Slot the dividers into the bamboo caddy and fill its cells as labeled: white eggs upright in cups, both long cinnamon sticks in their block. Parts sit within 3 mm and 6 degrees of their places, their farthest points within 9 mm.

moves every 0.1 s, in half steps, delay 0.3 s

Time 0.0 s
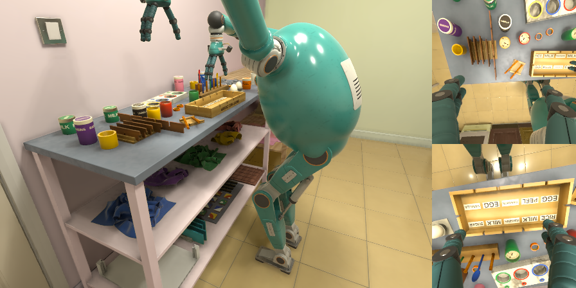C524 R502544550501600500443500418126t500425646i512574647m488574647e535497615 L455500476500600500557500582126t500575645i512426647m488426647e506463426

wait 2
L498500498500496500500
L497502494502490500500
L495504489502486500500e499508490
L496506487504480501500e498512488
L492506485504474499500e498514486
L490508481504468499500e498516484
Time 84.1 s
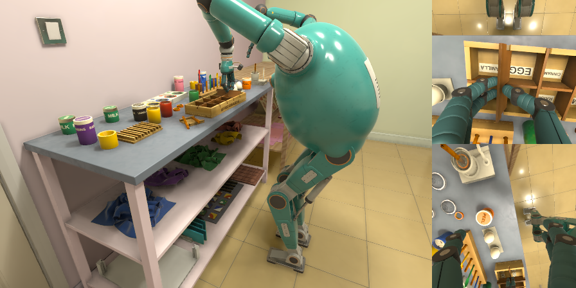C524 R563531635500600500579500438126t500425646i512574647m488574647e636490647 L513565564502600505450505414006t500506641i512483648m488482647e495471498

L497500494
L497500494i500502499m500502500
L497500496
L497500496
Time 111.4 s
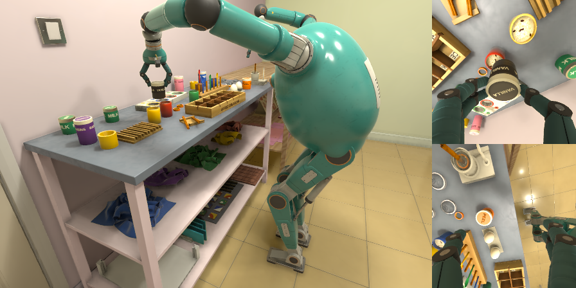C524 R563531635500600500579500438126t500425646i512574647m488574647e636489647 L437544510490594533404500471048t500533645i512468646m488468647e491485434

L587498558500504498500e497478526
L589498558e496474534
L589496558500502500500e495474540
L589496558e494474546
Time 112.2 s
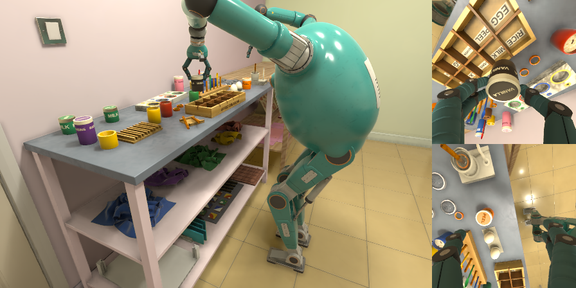C524 R563531635500600500579500438126t500425646i512574647m488574647e636489647 L480543537491594533403499474048t500533645i512468646m488468647e490477445

L589504558502502500500e506470579
L588508556e511472584
L586510555500502498500e517476589
L578520550e517484587
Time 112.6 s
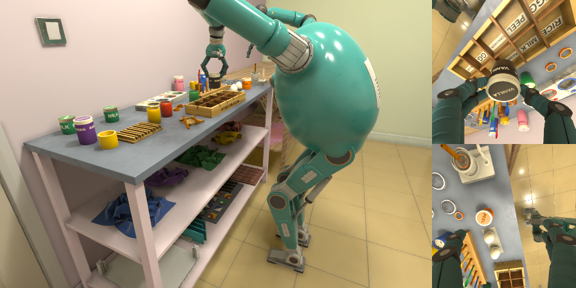C524 R563531635500600500579500438126t500425646i512574647m488574647e636490647 L497543548491594533403500475048t500533645i512468646m488468647e490471460

L569524545502502500500
L545530528502502500500
L521530513
L506518503
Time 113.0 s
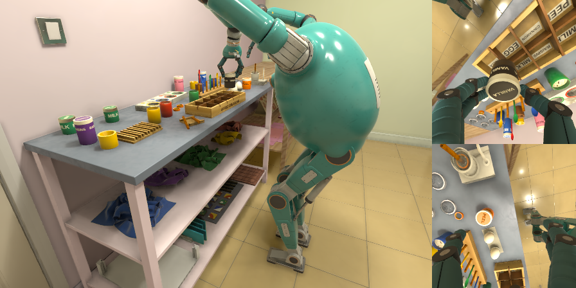C524 R563531635500600500579500438126t500425646i512574647m488574647e636489647 L518546562492594533403500476048t500532645i512468646m488468647e493465479

hold
hold
L500500500
hold
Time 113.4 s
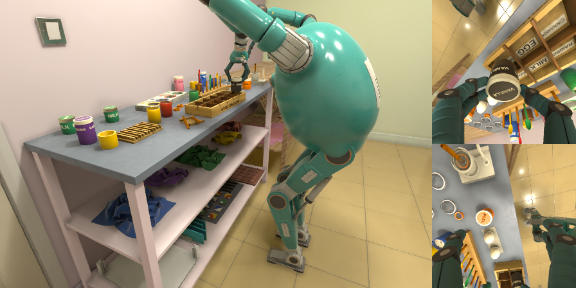C524 R563531635500600500579500438126t500425646i512574647m488574647e636489647 L524551566492594533403500477048t500532645i512468646m488468647e495466488

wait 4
L498500502496500499500
L498502504492500497500
L498504502
L498508500
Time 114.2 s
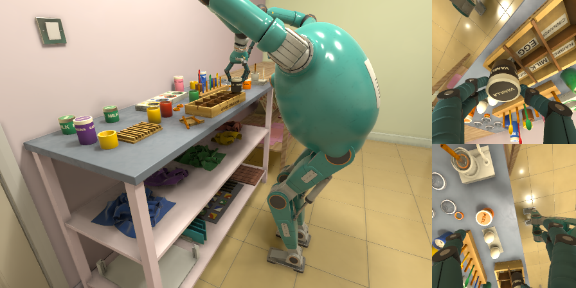C524 R563531635500600500579500438126t500425646i512574647m488574647e636489647 L524552566492594534403500477048t500532645i512468646m488468647e495466488

L498518500
L500530500
L500540500
L502544500e497514520
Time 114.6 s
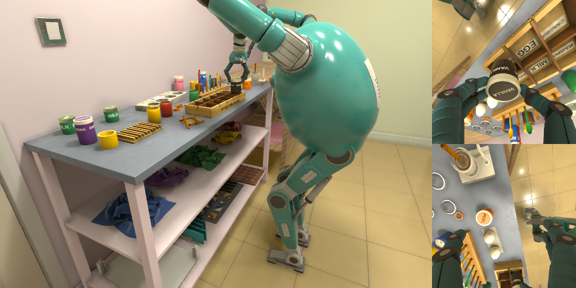C524 R563531635500600500579500438126t500425646i512574647m488574647e636489647 L524553566494595530403501477048t500532645i512468646m488468647e494467489

L502534498
L500518500
L500508500
hold
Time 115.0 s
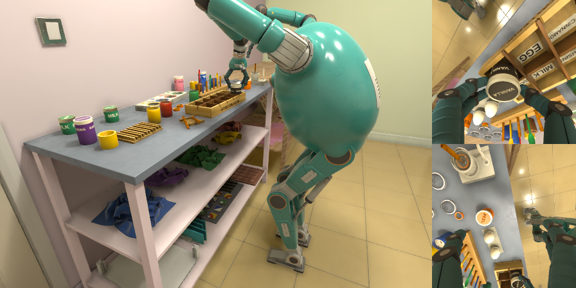C524 R563531635500600500579500438126t500425646i512574647m488574647e636489647 L524561566494595530403501477048t500532645i512468646m488468647e493470493

hold
Lt500487497i500511498m500510498
Lt500496499i500504499m500503499
Lt500501500i500499500m500499500
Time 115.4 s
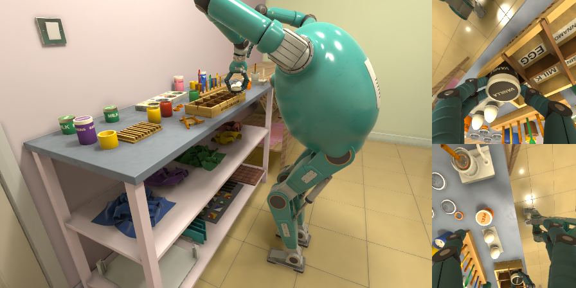C524 R563530635500600500579500438126t500425646i512574647m488574647e636489647 L524563566493595531403501477048t500533645i512468646m488468646e493471494

Lt500502500i500498500m500498500
Lt500503500i500497500m500497500
Lt500504500i500496500m500496500
Lt500505500i500496500m500496500
Lt500503500
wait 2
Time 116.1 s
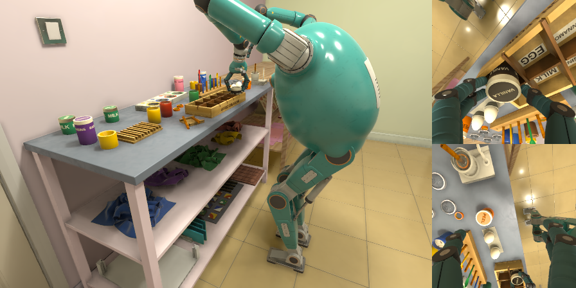C524 R563531635500600500579500438126t500425646i512574647m488574647e636489647 L524564566493595530403501477056t500537645i512464646m488464646e493471494

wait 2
R500488500
R500476500
R500472500
R500474500
R500484500
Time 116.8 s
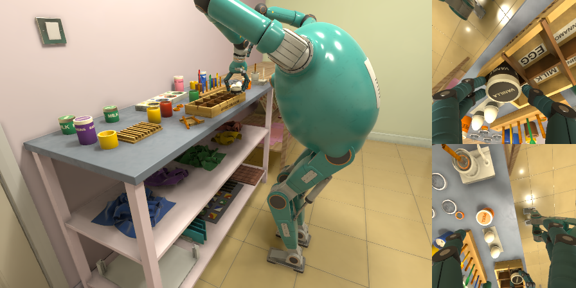C524 R563530635500600500579500438126t500425646i512574647m488574647e636489647 L524564566493595530403501477060t500539645i512462646m488462646e493471494

hold
hold
hold
R498502500500496500500
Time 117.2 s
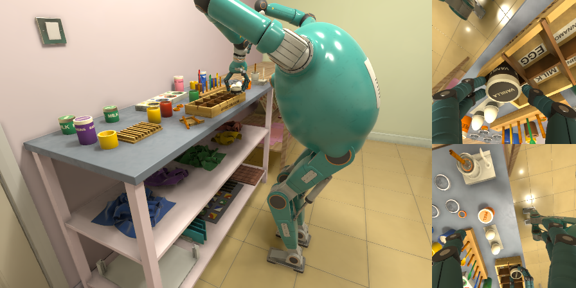C524 R564524635500600500579500438126t500425646i512574647m488574647e634488647 L524563566493595530403501477060t500539645i512462646m488462646e493471494

R492502503500486500500
R485502508498476500500
R480504512498466500500
R476506513500456500500
R472506515500450500500e480486499
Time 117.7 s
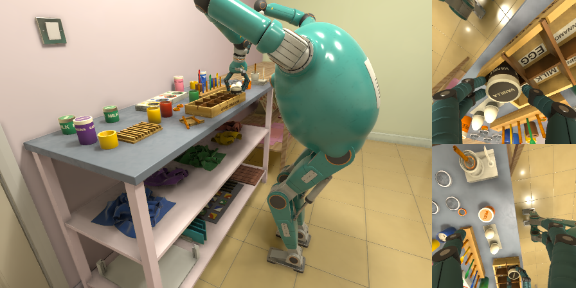C524 R562525636500600500583500444126t500425646i512574647m488574647e634488647 L524563566493595530403501477060t500539645i512462646m488462646e493471494

R471506518500450500500e480482497
R476504517500454500500e482484498
R480506516500460500500
R484504514502468500500
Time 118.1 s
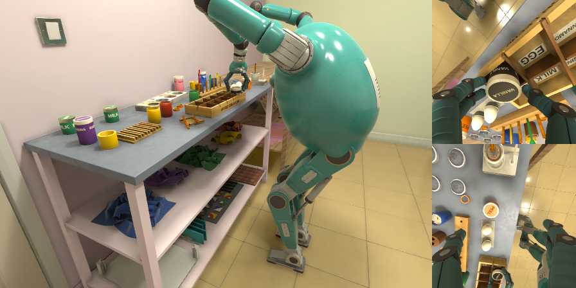C524 R557526639500600499597500475126t500425646i512574647m488574647e630486647 L524564566493595530403501477060t500539645i512462646m488462646e493471494

R489504509502478500500
hold
R500500502500498502500
hold
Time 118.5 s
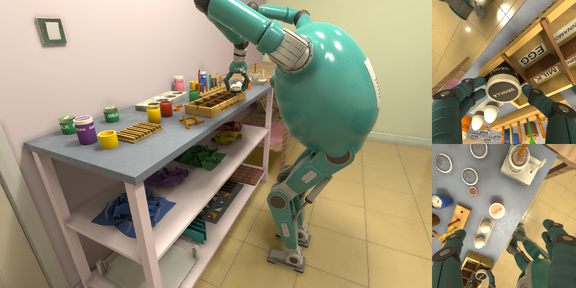C524 R552527642501600500600499503126t500425646i512574647m488574647e626484647 L524563566493595530403501477060t500539645i512462646m488462646e493471494

R500500500500500500500
Rt500501500i500499500m500499500
R498510500t500509500i500491500m500491500 L498490500
R498528502500496500500t500512500i500488500m500488500 L498472498500502500500
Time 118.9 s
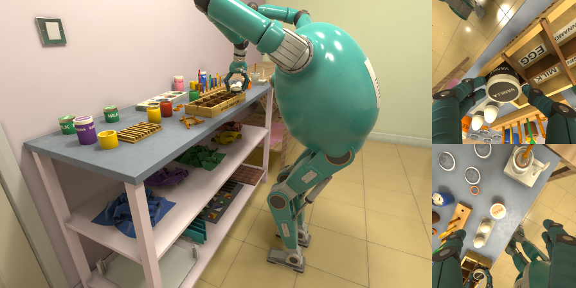C524 R552527642500600500600500505126t500425646i512574647m488574647e626484647 L524563566493595530403501477060t500539645i512462646m488462646e493471494

R496554503500492500500t500511500i500489500m500489500 L494456487498504500500
R491578505500490500500t500508499i500490499m500490499 L484448470496506499500
R491592507500488500500t500507500i500489500m500489500 L471448446494510499500
R491594505500488500500t500506500i500489500m500489500e491508505 L461454426492512499500e490492402
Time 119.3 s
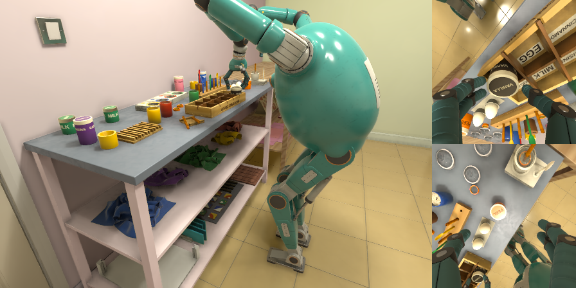C524 R552531642500600500600500507112t500435646i512564647m488564647e626484647 L524559566494595530402501478060t500539645i512462646m488462646e493470493

R494576503500490500500t500506500i500489500m500489500 L457460414490514499500e493498394
R496552501502492500500t500507500i500496500m500496500 L455464410490516499500e498508391
R500532500t500508500i500496500m500496500 L453468409490516499500e502516393
Ri500500499m500500499 L453472409488516498500e507520400
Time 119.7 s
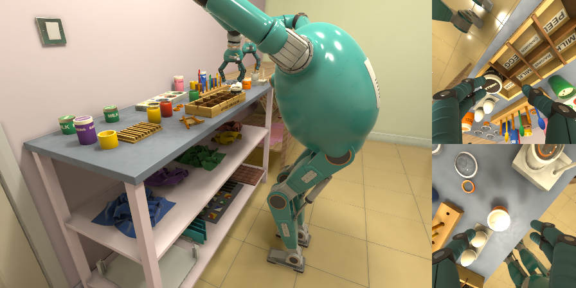C524 R550551644501600500599499516091t500443646i512551647m488551647e624487648 L517549553496596526401500486060t500539645i512462646m488462646e491467476

Rt500505501i500491500m500491500 L453472407488518500500e514522405
Rt500500499i500498500m500498500 L452476407488518500500e518526410
Rt500500499i500499500m500499500 L452474407488518500500e523526416
Rt500513499i500492500m500492500 L452474407488518502500e526526423
